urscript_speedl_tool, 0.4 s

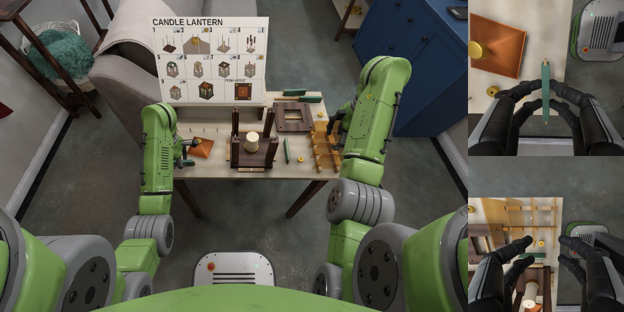R 344 570 396, 0 100 0, 2 0 -100, 40, tips 19 -28 147, 18 28 147, -18 28 147, -18 -28 147. L -210 698 380, 0 100 0, 0 0 -100, 7, tips 19 10 146, 18 -12 146, -18 -11 147, -18 12 147. Base. Camera 1555, 0 87 50, 100 0 0

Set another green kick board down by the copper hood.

speedl(in_tool([0.000, 0.000, 0.000, 0.00, 0.00, 0.00]), a=5) # right
rq_move(174) # right
set_thumb([0.000, 0.000, 0.000]) # right
set_index([0.000, 0.000, 0.000]) # right
set_middle([0.000, 0.000, 0.000]) # right
set_ring([0.000, 0.000, 0.000]) # right
speedl(in_tool([0.017, -0.005, -0.120, 0.00, -0.02, 0.35]), a=5) # left
rq_move(255) # left
set_thumb([0.000, 0.000, 0.000]) # left
set_index([0.000, 0.000, 0.000]) # left
set_middle([0.000, 0.000, 0.000]) # left
set_ring([0.000, 0.000, 0.000]) # left
set_base([0.000, 0.000, 0.000])
